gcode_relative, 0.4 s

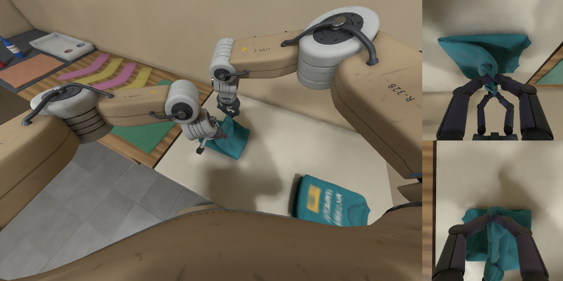R 523 -144 907, 32 -19 -93, -56 -83 -2, 1, tips 0 -10 144, 0 7 144. L 419 -76 908, 45 -31 -84, 56 83 0, 1, tips 0 11 144, 0 -7 144. Base. Head -7 57. Camera 90 -9 1380, 53 -7 -84, -12 -99 0

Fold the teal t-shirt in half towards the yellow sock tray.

T1 G91 G1 X7.9 Y12.4 Z-24.4 A1.5 B-1.0 C0.1 S0.0
T2 G91 G1 X8.1 Y12.9 Z-25.2 A0.0 B0.0 C0.0 S0.0
